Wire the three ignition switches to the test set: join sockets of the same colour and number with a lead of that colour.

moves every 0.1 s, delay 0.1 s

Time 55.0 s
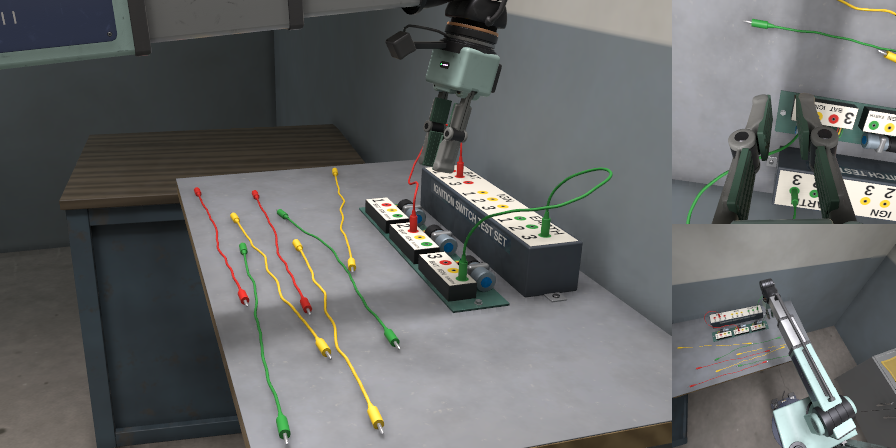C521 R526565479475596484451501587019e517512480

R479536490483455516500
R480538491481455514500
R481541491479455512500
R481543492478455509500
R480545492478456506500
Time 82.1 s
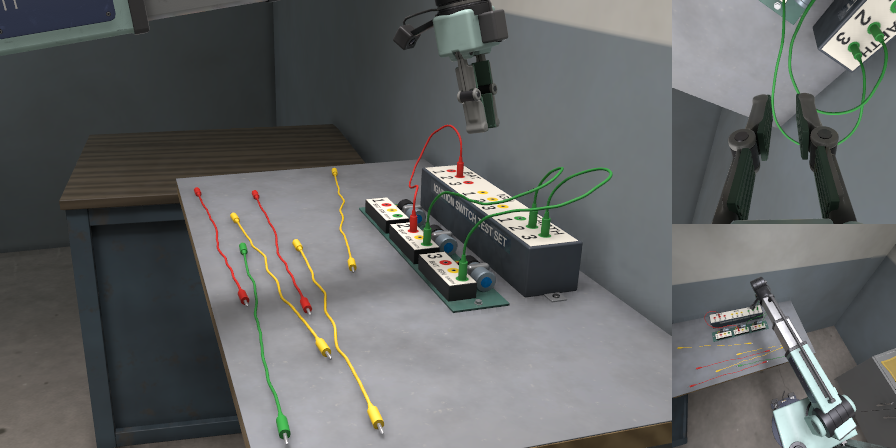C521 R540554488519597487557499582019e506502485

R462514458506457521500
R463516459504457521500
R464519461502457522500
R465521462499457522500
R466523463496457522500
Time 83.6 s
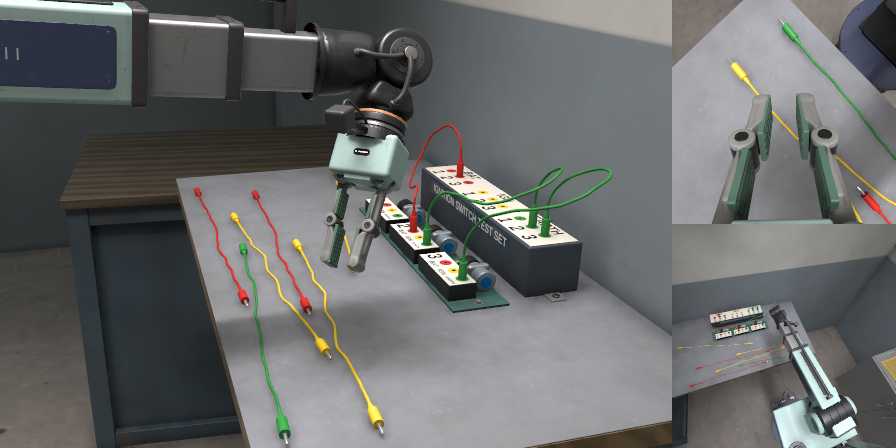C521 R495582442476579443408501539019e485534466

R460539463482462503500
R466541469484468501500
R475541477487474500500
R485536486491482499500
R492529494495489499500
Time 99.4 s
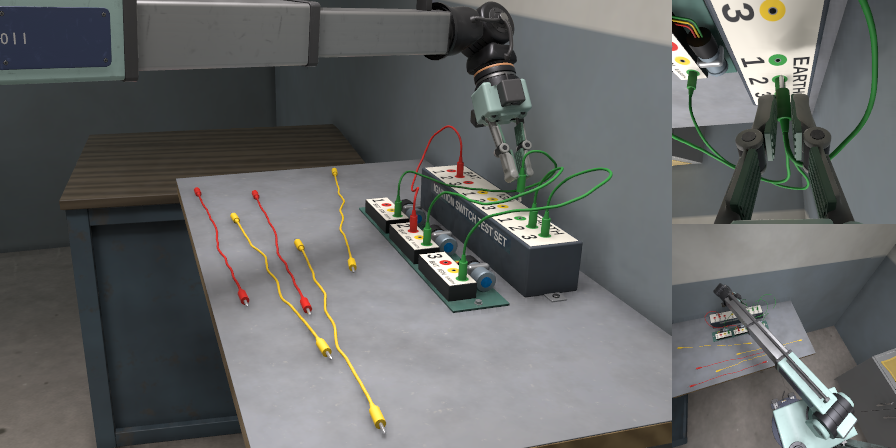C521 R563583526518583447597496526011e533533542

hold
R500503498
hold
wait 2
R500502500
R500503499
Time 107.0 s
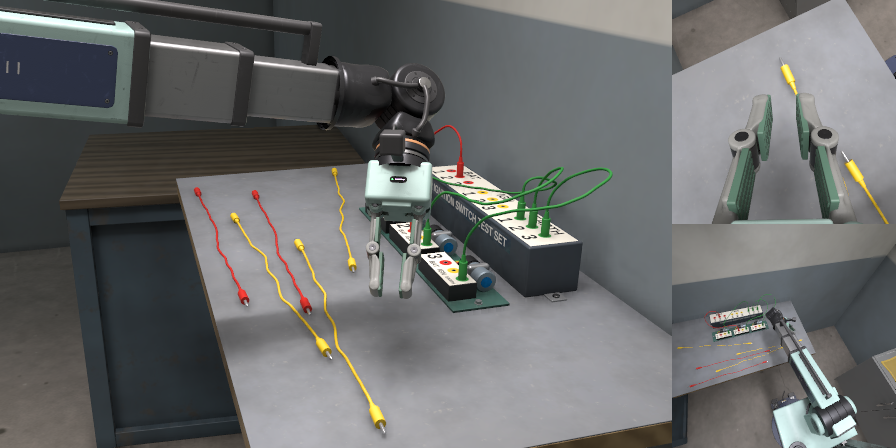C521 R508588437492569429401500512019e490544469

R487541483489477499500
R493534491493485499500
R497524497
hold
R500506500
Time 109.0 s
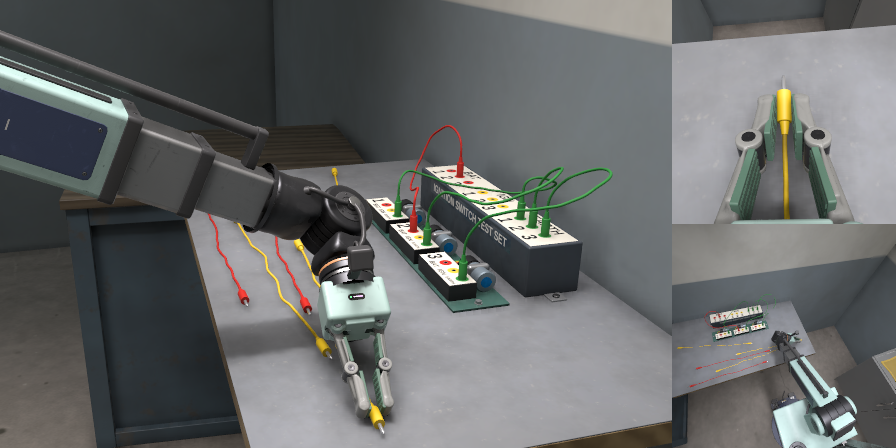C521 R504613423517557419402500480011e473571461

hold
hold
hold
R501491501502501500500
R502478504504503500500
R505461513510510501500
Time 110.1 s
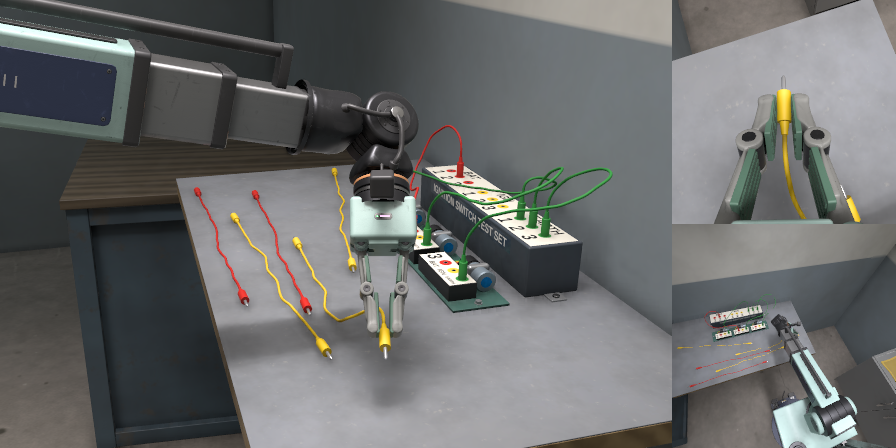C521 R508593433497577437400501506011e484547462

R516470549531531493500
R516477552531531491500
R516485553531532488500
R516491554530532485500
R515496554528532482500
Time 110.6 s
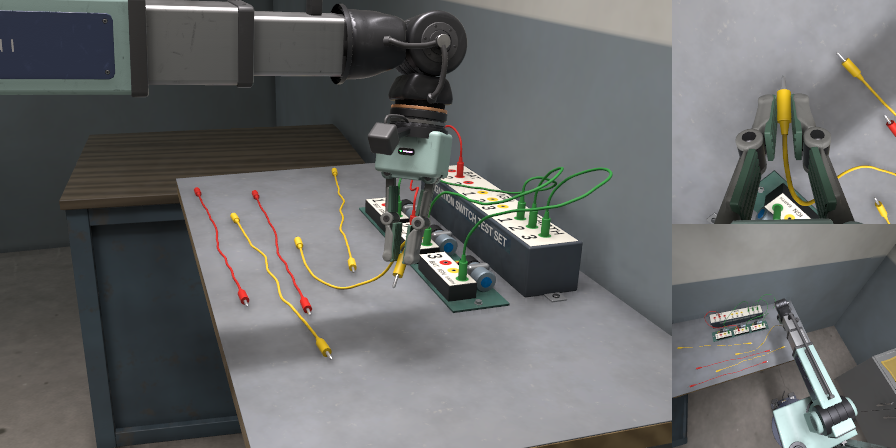C521 R514582453489597478412501547011e496527459

R515499556526532479500
R514502557524532477500
R515505558523532475500
R516507560520531474500
R518510561518530473500
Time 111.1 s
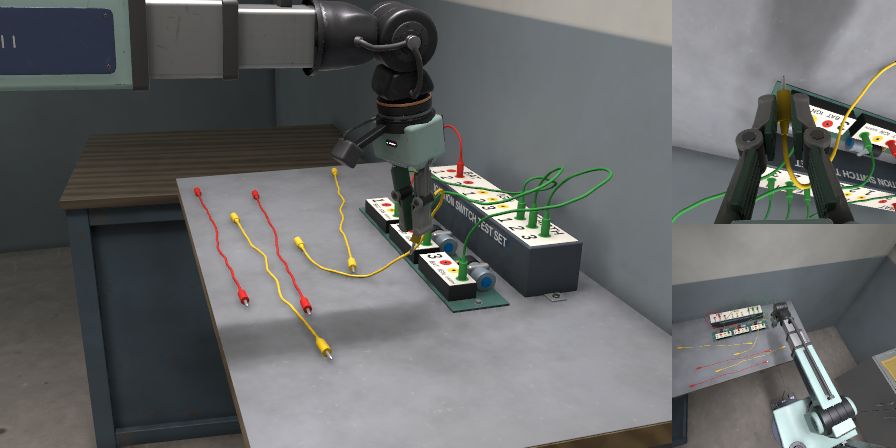C521 R520582475517598511440501580011e488525461

R522516561515528473500
R526524556512526475500
R528531542508519481500
R527536528505511488500
R520535514
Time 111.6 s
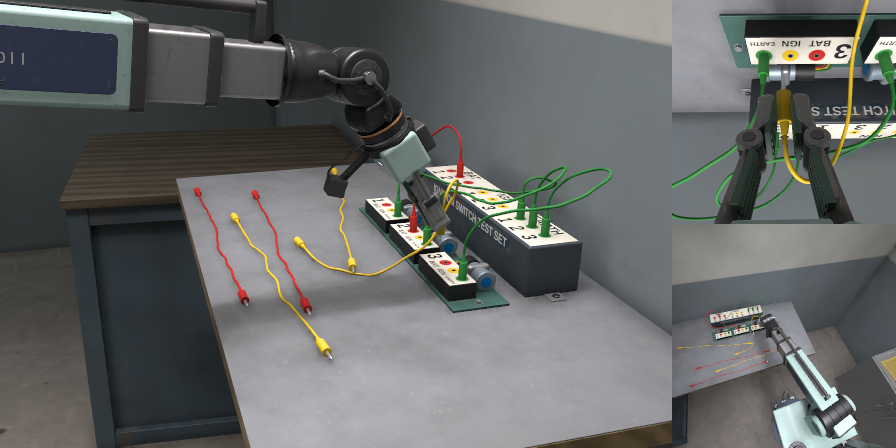C521 R529590496551585515472500596011e478536476

R513529507501502497500
R506518502
R502509501
hold
hold
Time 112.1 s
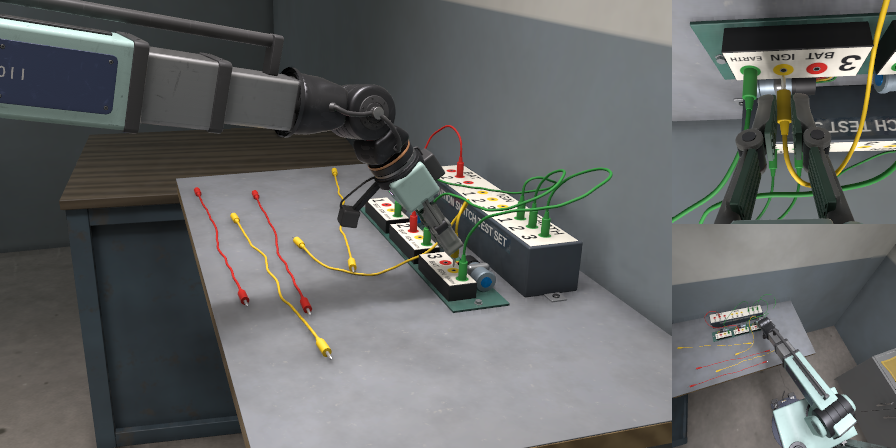C521 R534599499555582514475500597011e481546480

hold
R501504500
R501507500
R501509500
R500508500
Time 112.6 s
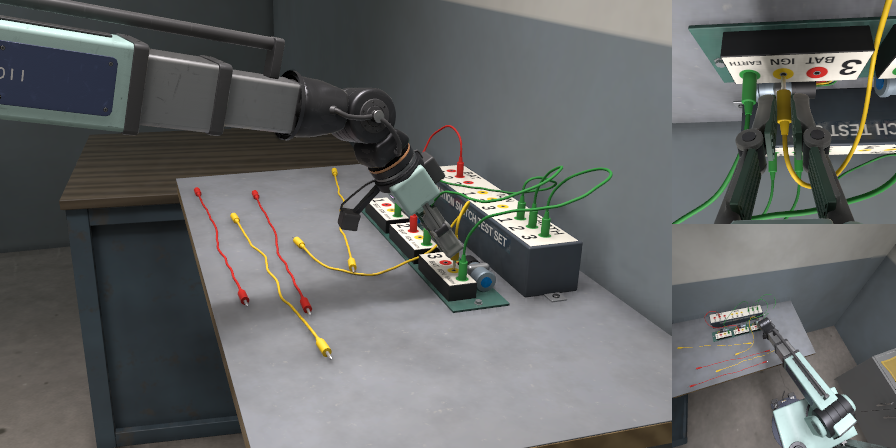C521 R534600499555582514475500597011e481547480

R500505500
hold
hold
R500503500500500501500
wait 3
R501509500
R501516500
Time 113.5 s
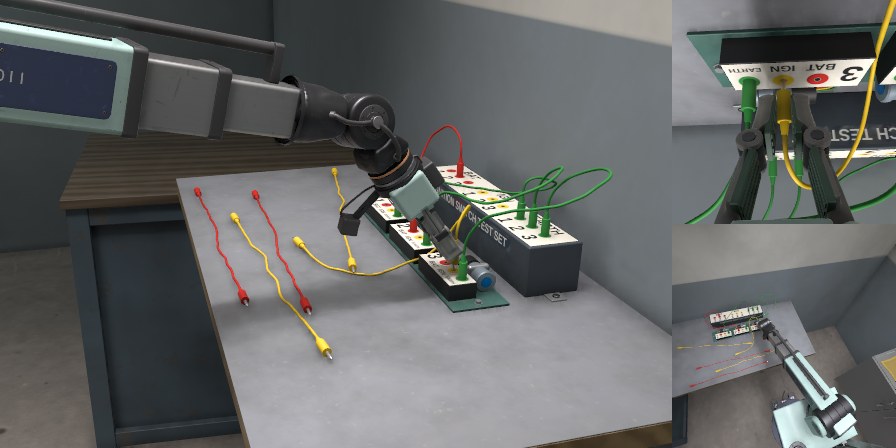C521 R534601499555582515475500597011e481549480

R501521500
R500521500
R500520500
R501517500
R501508500
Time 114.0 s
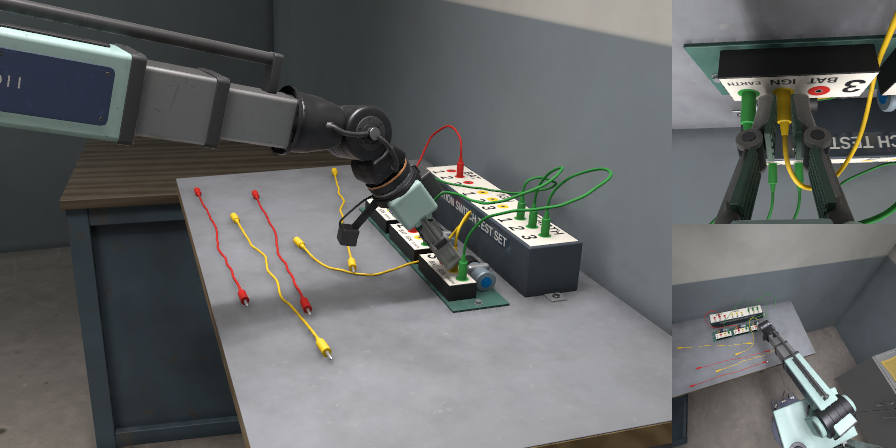C521 R534605499557581515474500597011e480552480

R501501500
R501498500
R501496500
hold
hold
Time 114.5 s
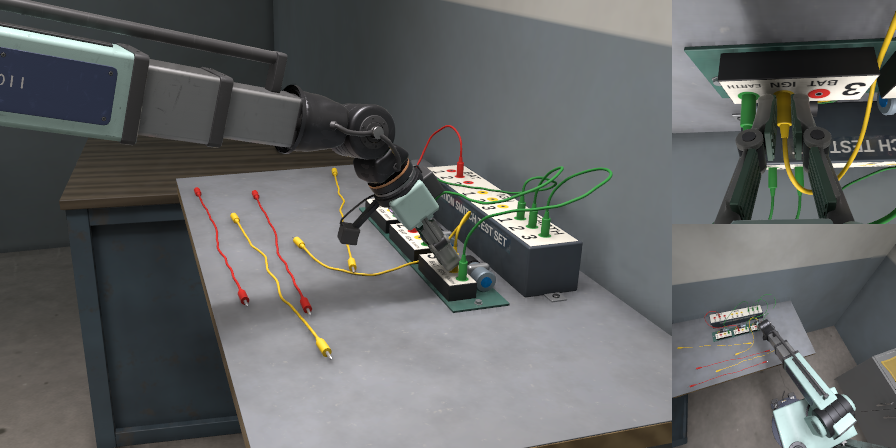C521 R534605499555583515475500597011e481552480

hold
R501497500501500499510
R501498500501500499508
hold
R500498500500500499500
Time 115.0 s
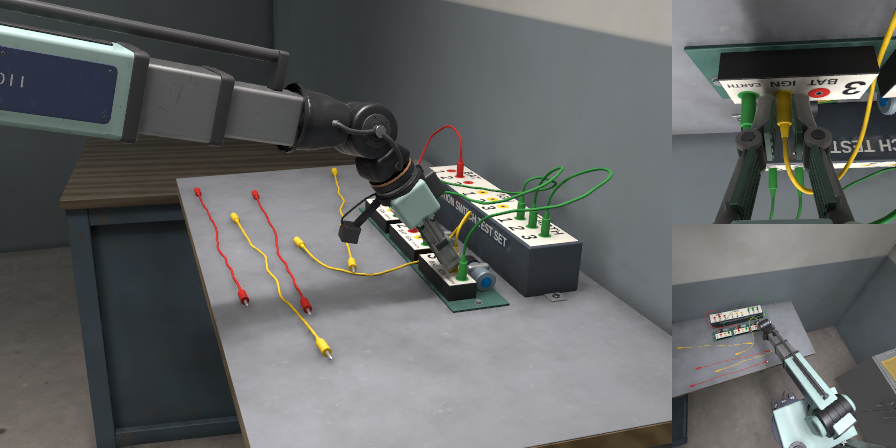C521 R534604499554583515475499597017e482551480

hold
hold
hold
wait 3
R496489499
R491475498500501501500
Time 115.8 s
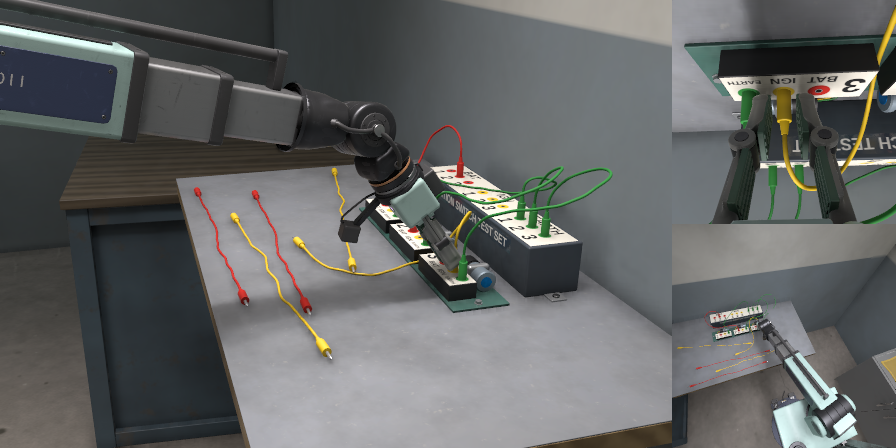C521 R534604499555582515475500597019e481551480

R481457495499504504500
R472445494498508508500
R463443498497515517500
R458449506497523524500
R456461517499528531500
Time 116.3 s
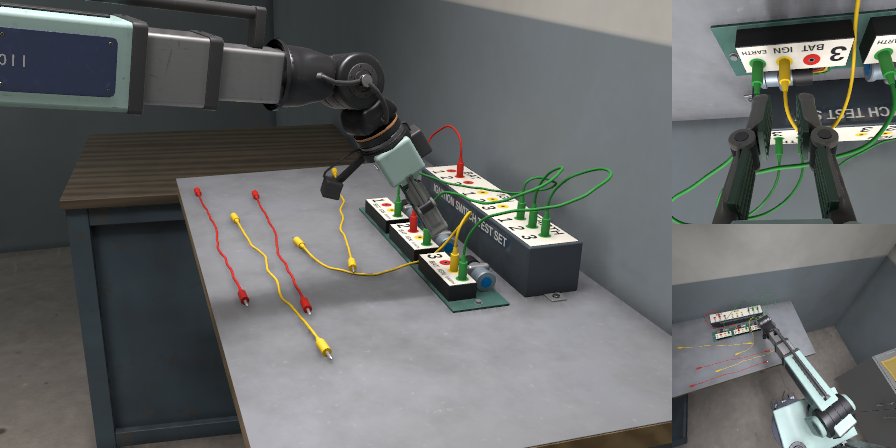C521 R526588497549587510482499598019e476536481

R456474526500531534500
R457485533503532536500
R460492537506533536500
R462497539510533536500
R463501539513533535500
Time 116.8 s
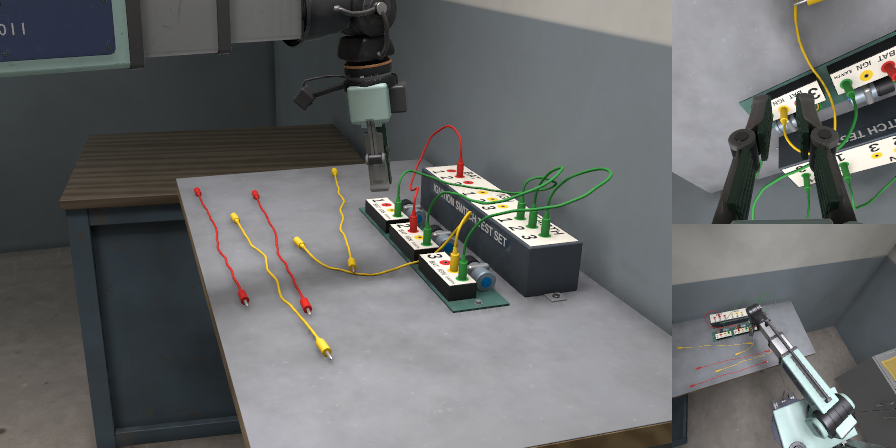C521 R509578507508600500523499597019e483521494

R463505538516533534500
R464509538519533532500
R464515537523533530500
R465523535525533528500
R470535529527533525500
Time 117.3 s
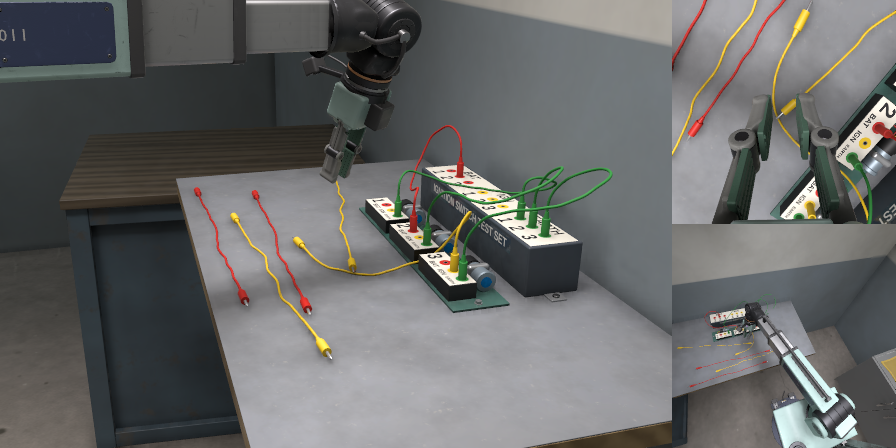C521 R494580522469591527564499577019e490527494

R475546523527531522500
R484551514525528517500
R492551507522524513500
R497543502515517508500
R499534500509510504500
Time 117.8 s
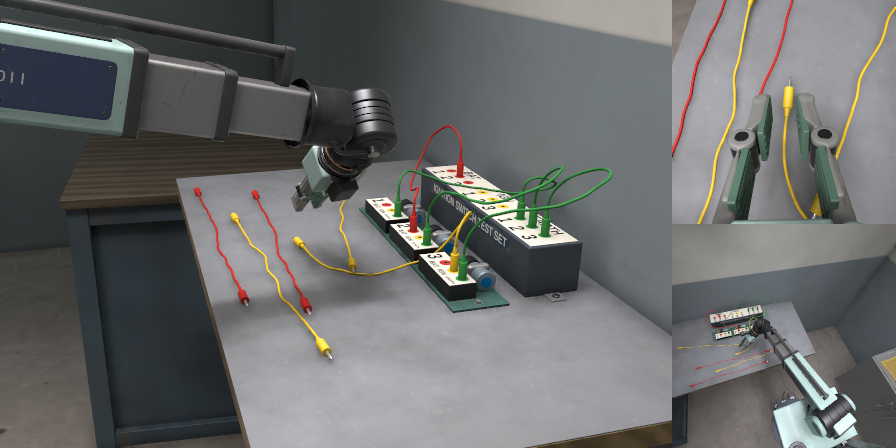C521 R485596531465564568589500546019e483553481

R500521500
R500511500
hold
hold
hold
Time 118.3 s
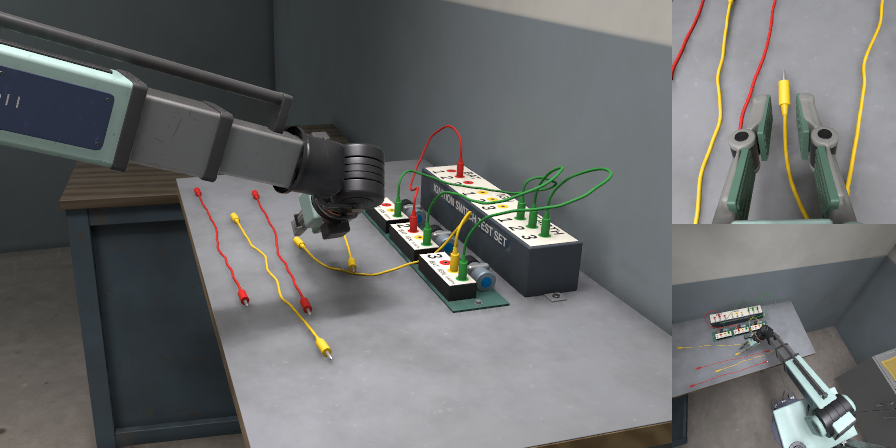C521 R484605531469557576593500538019e481564477

R496509509
R493518517
R492524520
R494524517
R496517510
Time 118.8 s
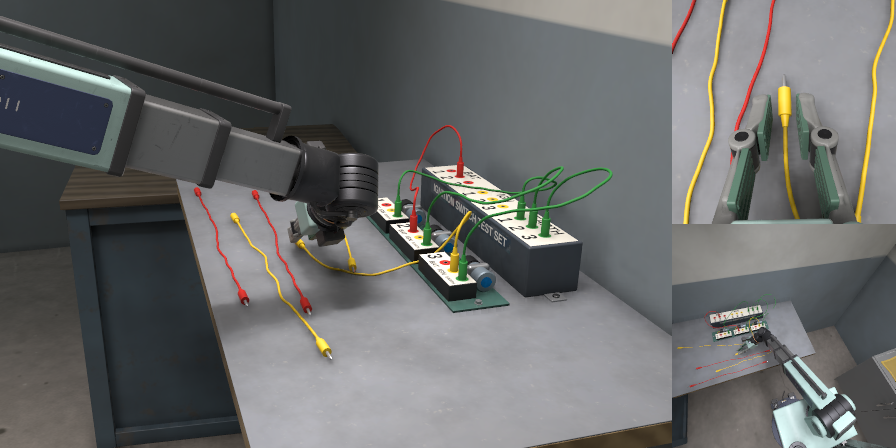C521 R483610535469558576593500538019e480568481

hold
R499504502
R500502500500500500481
hold
hold
hold
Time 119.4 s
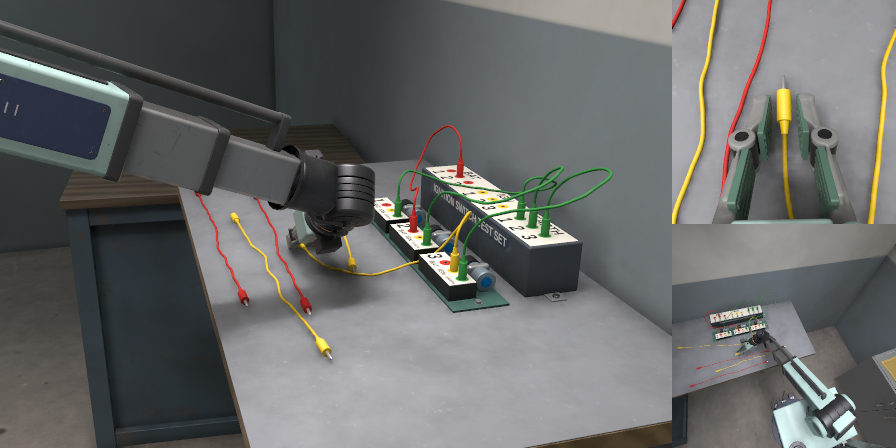C521 R482613537469557576593500538019e479571483

hold
hold
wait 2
R502489501498499500500
R505474501497498499500
R512452502492495497500
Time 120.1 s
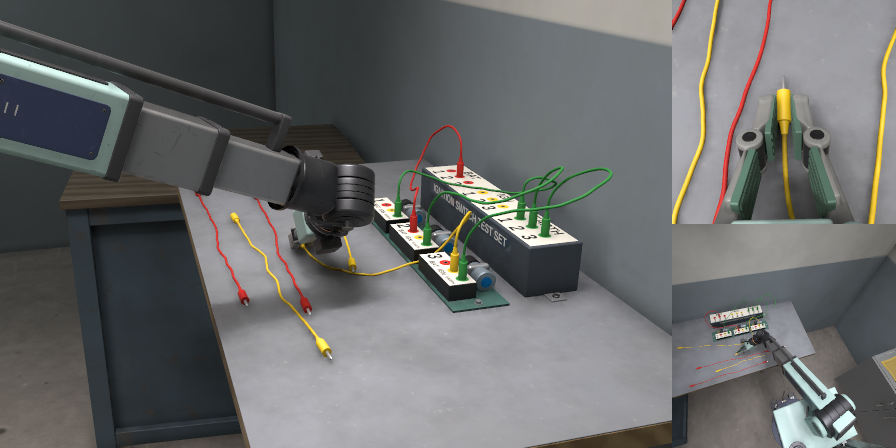C521 R482613537469557576593500538010e479571483

R518435502487491494500
R525424504482487491500
R529420505479484488500
R531419505477483486500
R533420505476482484500
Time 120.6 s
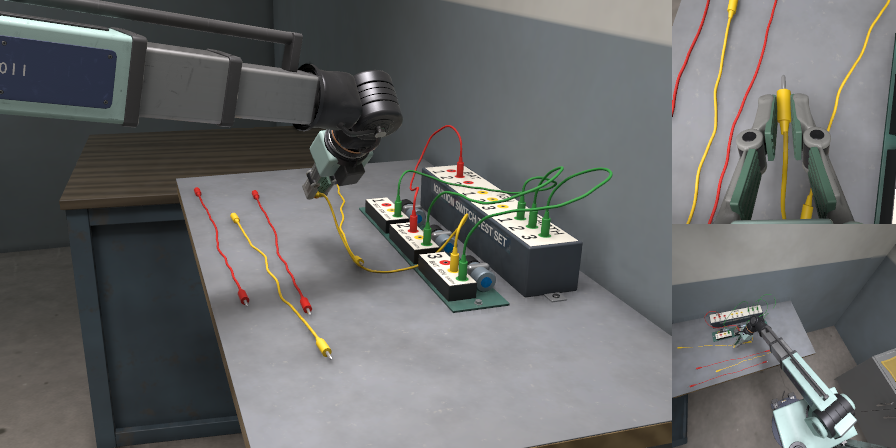C521 R489589538466573560587500549010e487543492

R536422506476481482500
R540426506476480480500
R547433507476479478500
R554441508477479476500
R563453509478479475500
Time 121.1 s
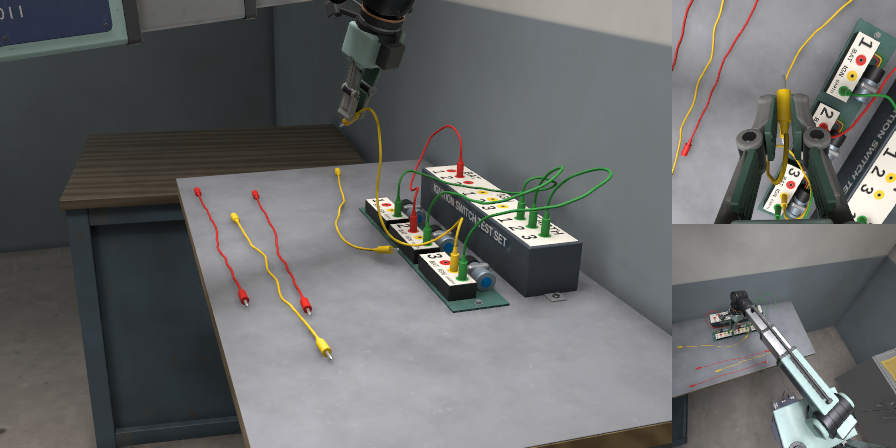C521 R504558540477594524571499571010e497507512

R570464509480479474500
R575478508482479473500
R578489508484480472500
R579504506486480472500
R577519504487480472500
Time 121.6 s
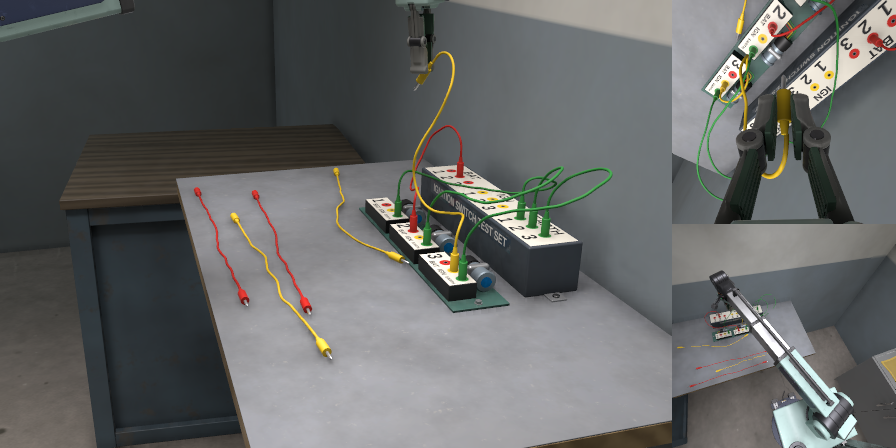C521 R531544544510599495548500588010e506492531

R563541498489481473500
R546560493491482474500
R527575486494485477500
R514581482496488482500
R507576478498492488500
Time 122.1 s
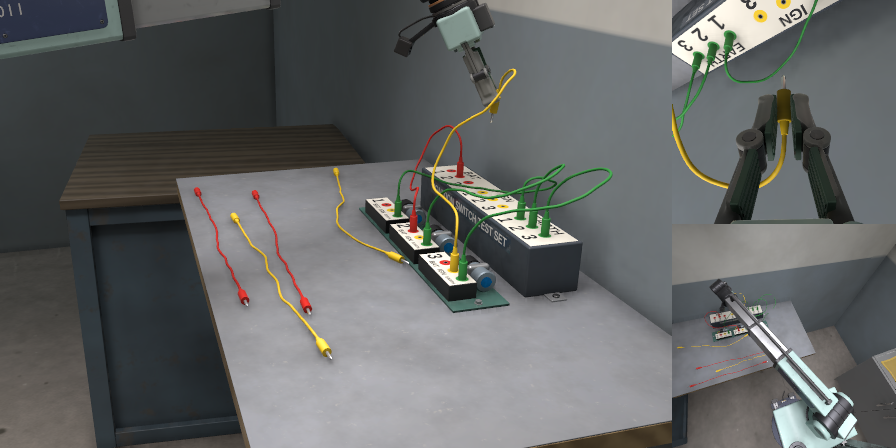C521 R555560543546588488525501597010e509511534

R504566477
R503550481
R502536487
R501522493
hold
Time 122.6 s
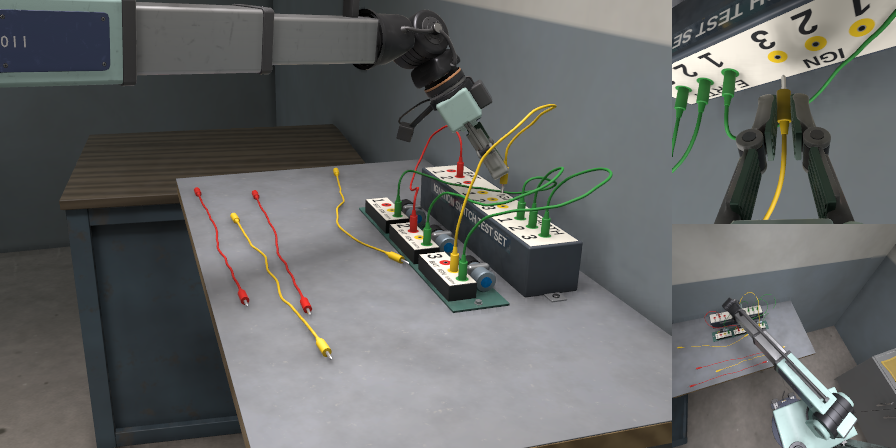C521 R558584535556582490518500598010e506535526

hold
hold
hold
R500502500
R501503500
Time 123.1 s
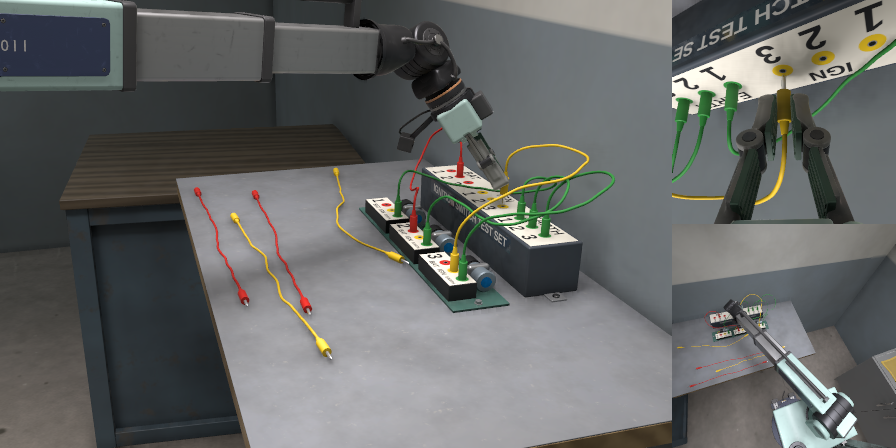C521 R558587534556582490518500598010e506537525

R501505500
R501505500
R500506500
R500506500
R500505500
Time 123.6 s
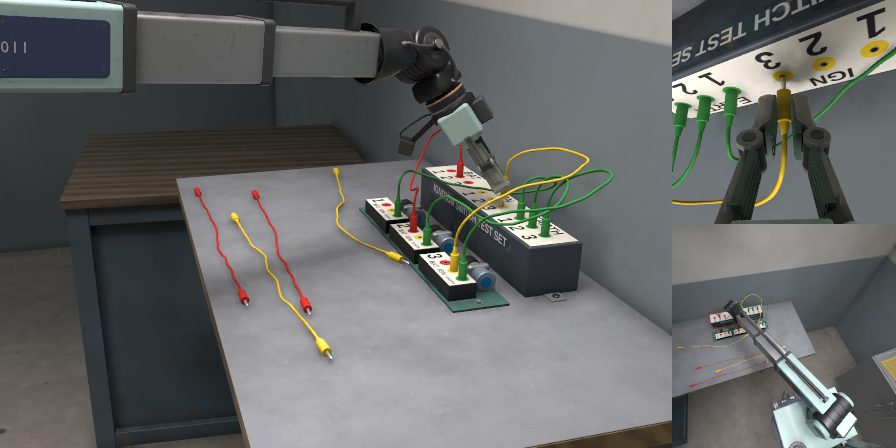C521 R558589534556582490518500598010e506539525

hold
hold
R500510500
R500516500
R500521500
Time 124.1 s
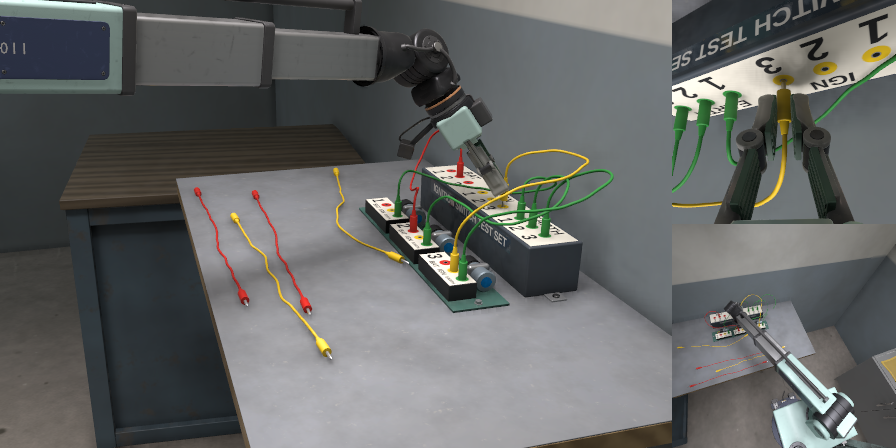C521 R558590534556582490518500598010e506540525

R500522500
R500520500
R501518500
R501509500
R501502500
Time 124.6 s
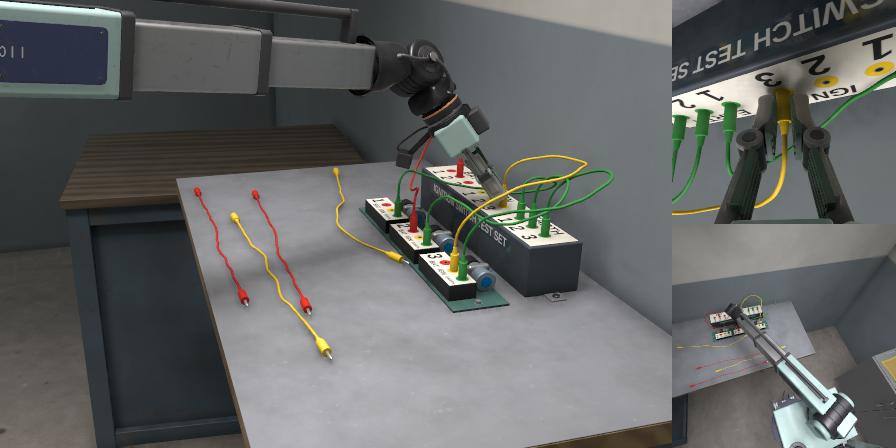C521 R558592534558581490517499598010e505543525

R501500500
R501498500
hold
hold
hold
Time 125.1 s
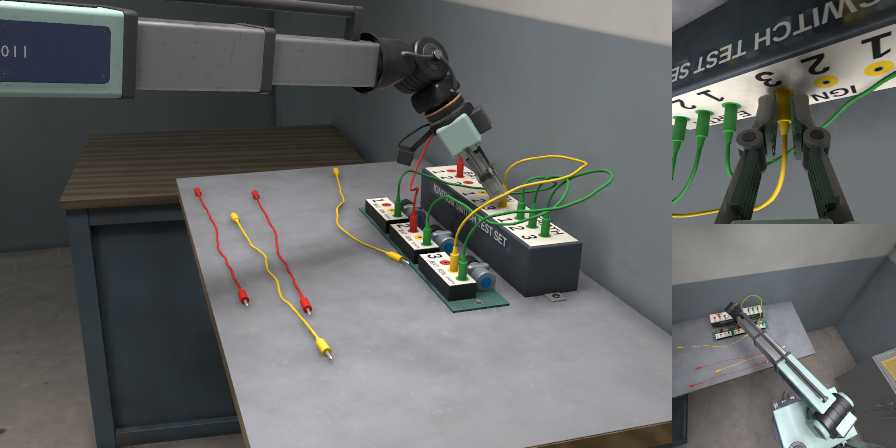C521 R558592534555583490518500598010e506542525

R501499500500500500510
R501499500500500500508
hold
R500499500
R499491500
R499479500
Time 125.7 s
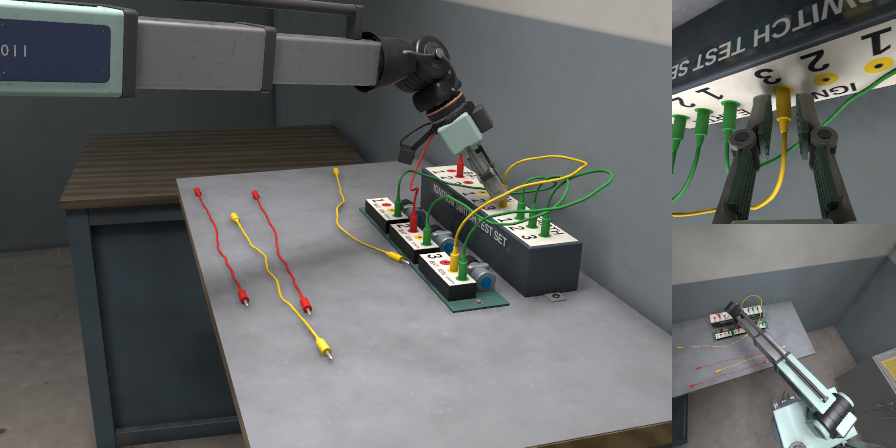C521 R558592534555583490518500598019e507542525

R499464500
R500452500
R500449500
R500453500
R500463500
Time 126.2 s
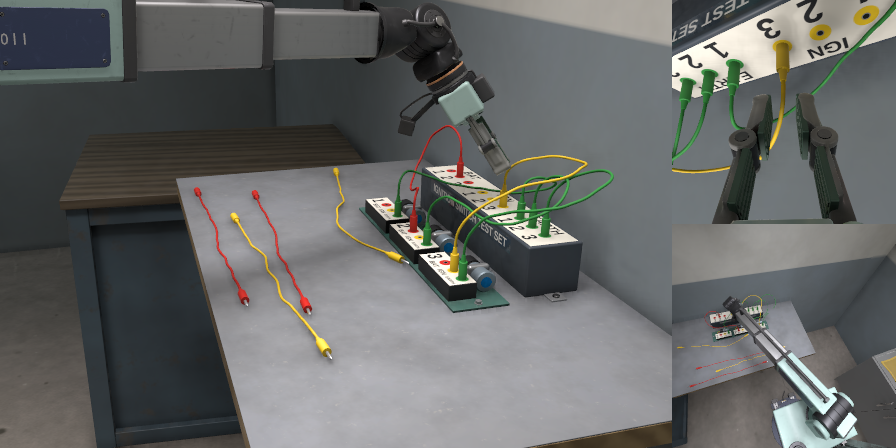C521 R558578534555583490518500598019e506530525

R501472500
R500484500
hold
R500497500
hold
